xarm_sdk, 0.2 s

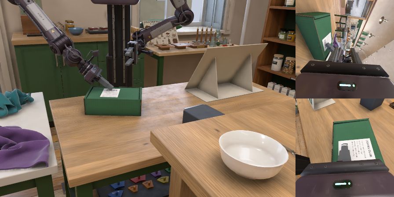R 352 1 90, 0 77 -64, 100 1 0, 0. L 239 73 198, 97 -21 -11, 11 0 99, 40. Base. Camera 1432 162 484, -92 1 -38, 0 100 3
right.set_servo_cartesian([351.6, 1.0, 90.4, 179.7, -50.5, 90.5])
right.set_gripper_position(0)
left.set_servo_cartesian([238.5, 73.0, 197.7, 96.1, 1.5, 78.1])
left.set_gripper_position(309)
base.move(0.0, 0.0, 0.0)

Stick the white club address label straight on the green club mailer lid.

right.set_servo_cartesian([352.2, -3.3, 92.9, 179.9, -50.1, 90.3])
left.set_servo_cartesian([238.8, 73.0, 197.7, 96.0, 1.5, 78.1])
